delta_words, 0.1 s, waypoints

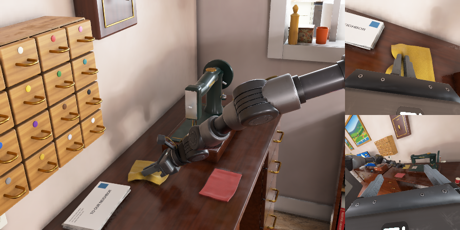R 751 305 1355, -98 7 -17, -16 7 98, 110. L -118 716 1138, -80 54 25, 30 0 96, 8. Camera 743, -2 41 91, 100 4 0

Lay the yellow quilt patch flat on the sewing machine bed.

R right 0 L right 6 up 73 away 17 tipaway 0 close 5
